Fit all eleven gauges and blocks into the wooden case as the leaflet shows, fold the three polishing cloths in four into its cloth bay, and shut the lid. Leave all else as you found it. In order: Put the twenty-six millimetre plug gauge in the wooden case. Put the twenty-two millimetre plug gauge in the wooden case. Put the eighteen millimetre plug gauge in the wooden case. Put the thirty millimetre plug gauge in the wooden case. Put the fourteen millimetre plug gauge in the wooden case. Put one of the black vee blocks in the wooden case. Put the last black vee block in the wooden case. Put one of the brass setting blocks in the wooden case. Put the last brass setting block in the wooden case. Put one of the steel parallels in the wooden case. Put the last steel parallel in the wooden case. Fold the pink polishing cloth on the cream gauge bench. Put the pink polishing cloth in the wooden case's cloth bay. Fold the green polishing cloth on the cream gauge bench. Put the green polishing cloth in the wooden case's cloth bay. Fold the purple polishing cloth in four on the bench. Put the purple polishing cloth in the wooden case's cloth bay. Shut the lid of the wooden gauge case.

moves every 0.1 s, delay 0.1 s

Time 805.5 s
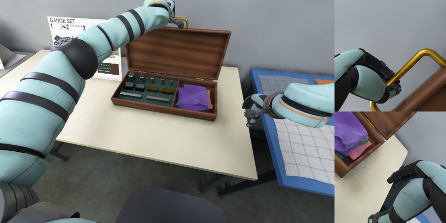C552 R564593316500600501519500598060t513503605i518575605m503575605e613510258 L501557422513579560483561423000t513466603i517455604m503453604e443542320 E511546

Lm500504500
Lm500505500
L499499498t501487496i499510497m500503498
Lt500497500i500502500m500502500
Lt500495500i500504500
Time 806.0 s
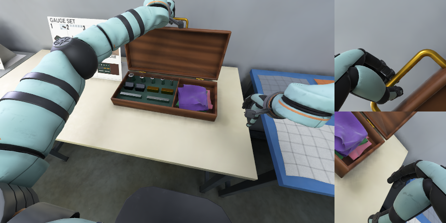C552 R564593316500600501519499598060t513503605i518575605m503575605e613510258 L501557422513579560483561423000t513467604i517455604m503457604e443542320 E511546

Lt500501500i500499500
Lt502486494i499509496m500505497
Lt503475487i499517492m501509495
Lt504471484i499519490m501510494
Lt504473485
L499497497
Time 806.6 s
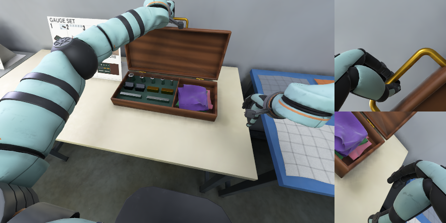C552 R564593316500600500519500598060t513503605i518575605m503575605e613510258 L501558422513579560483561423000t513463603i517458604m504461603e443542320 E511546

Li499516491
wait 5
Li498517491
L499495496
L499494495
hold
Lt505473484
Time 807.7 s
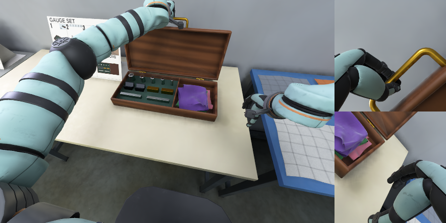C553 R564593316500600500519500598060t513503605i518575605m503575605e613510258 L501557421513579560484561423000t513463603i518458604m504462603e442542320 E511546

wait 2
L500494495
L499493493
L499492490
L498491487499500501500
L497491484498500501500
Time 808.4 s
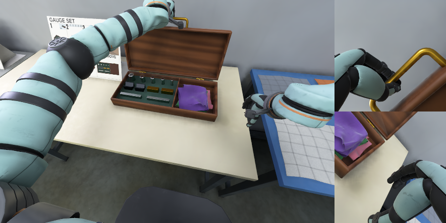C553 R564593316500600500519500598060t513503605i518575605m503575605e613510257 L501557419513579560484561423000t513463603i518459604m504462603e440542320 E511546

L497490482498500501500e490492499
L497490482497500500500
L497491482497500500500
L497488480497500501500
L497488480t506473484
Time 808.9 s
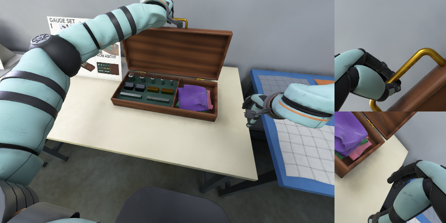C553 R564593316500600500519500598060t513503605i518575605m503575605e613510257 L499555412512581557483558420000t513464603i518459604m504462603e433539319 E511546

L497489482498500500500t504472484
L498490483498500500500
L498490485498500501500
L499490488
L500490491
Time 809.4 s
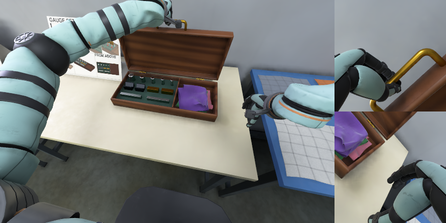C553 R564593316500600500519500598060t513503605i518575605m503575605e613510257 L498554405511584554483555418000t513465603i518460603m504463603e428538318 E511546

hold
L500491495
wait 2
L500491493499500500500
L499490489498500500500
L498490485498500500500
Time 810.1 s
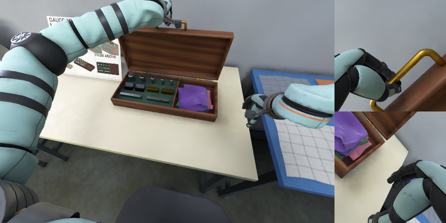C553 R564593315500600500519500598060t513503605i518575605m503575605e613510257 L497554403511584553483554418000t513465604i518460603m504463603e427538317 E511546

L498490481498500501500
L497491478497500501500
L496491476497500501500
L496491474496500501500e492494497
L496491474496500501500e492494497
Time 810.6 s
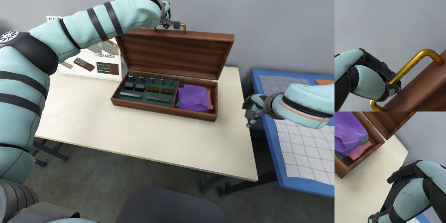C553 R564593315500600500519500598060t513503605i518575605m503575605e613510257 L496554395511586550482551416000t513465604i518460603m504463603e422537316 E511546

L496492474e492495497
L496493474e492496497
L496494473501500500500e492498497
L496495473502500500500e489501496
L496495473502500500500e492501497
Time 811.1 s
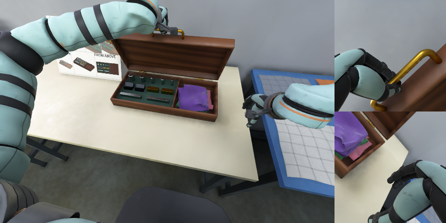C553 R564593315500600500519500598060t513503605i518575605m503575605e613509256 L493555384510587548482549414000t513466604i518459604m504462603e415535313 E511546

L497496474502500500500e492501497
L497497474502500499500e493501497
L497498473503500499500e493503497
L496499473e493503497
L496500474502500500500e493502497
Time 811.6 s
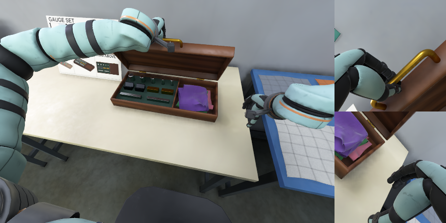C553 R564593315500600500519500598060t513503605i518575605m503575605e613510256 L491559373511585552483553417000t513466604i518459604m504461603e409538311 E511546

L497501475503500500500e493502497
L496502475503500500500e496505498
L496504475502500500500e495506498
L496505476502500500500e495505498
L496505477502500500500e496507498
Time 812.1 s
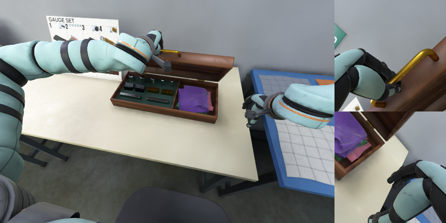C553 R564593315500600500519500598060t513503605i518575605m503575605e613510256 L489563364512582556484557420000t513465604i518459604m504461603e405540309 E511546

L497506477502500500500e497509499
L497507477503501500500e496509498
L497509477e496509498
L497510478502500500500e499510499
L497511479e501511500
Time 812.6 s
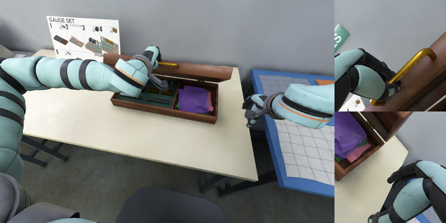C553 R564593315500600500519500598060t513503605i518575605m503575605e613510257 L487570355513579560483561423000t513464603i518458604m504461603e403546308 E511546

L497511479501500500500e500512499
L498512480501500500500e500513499
L498512481502500500500e500513499
L498514481e500514499
L498515482501500500500e501516498
